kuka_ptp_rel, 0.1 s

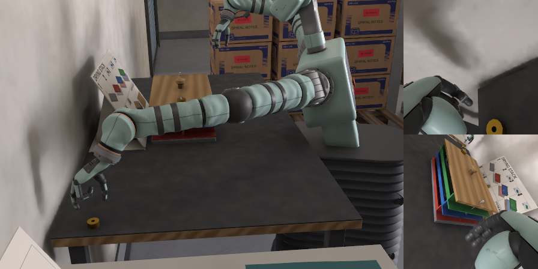R joints 120 99 -90 88 164 -91 -24, 516 -365 1048, 1 0 -100, 43 90 0, 45, tips 13 11 105, 17 68 105, 3 68 105. L joints 83 85 -79 37 108 -61 42, 581 722 888, -1 0 -100, -66 -76 0, 37, tips 12 -5 105, 13 -74 105, 5 -36 62. Torso joints 138. Base. Camera 47 1515 1444, 27 -88 -39, -96 -28 -3

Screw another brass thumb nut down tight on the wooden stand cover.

R: PTP_REL {A1 0.03, A2 0.03, A3 0.00, A4 0.05, A5 -0.01, A6 0.00, A7 0.03}
R: GRIP(45.0)
L: PTP_REL {A1 -0.24, A2 -0.17, A3 0.10, A4 -0.33, A5 0.12, A6 0.21, A7 -0.31}
L: GRIP(37.7)
